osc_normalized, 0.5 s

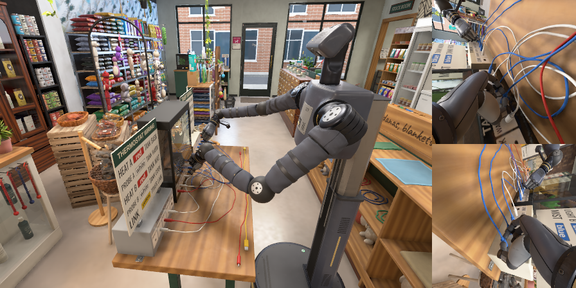R 627 -439 927, 59 4 -81, -7 100 0, 1, tips 18 35 106, 18 57 108, 7 45 62, -10 43 55, -22 42 51. L 626 -44 926, 59 5 -81, 3 100 9, 1, tips 19 -35 107, 19 -57 108, 7 -46 62, -10 -44 55, -22 -42 51. Base. Camera 388 901 1526, 10 -91 -41, -99 -11 0

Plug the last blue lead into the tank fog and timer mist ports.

[0.064, 0.002, 0.000, 0.013, -0.106, 0.002, 1.00, -0.001, 0.018, -0.013, 0.001, -0.022, -0.015, 0.000, 0.000, 0.000, 0.000, 0.000, 0.000, 0.000, 0.000, 0.000, 0.058, 0.012, -0.006, -0.011, -0.106, -0.008, 1.00, 0.006, -0.042, -0.031, 0.010, 0.043, -0.029, 0.000, 0.000, 0.000, 0.000, 0.000, 0.000, 0.000, 0.000, 0.000, 0.000, 0.000, 0.000]
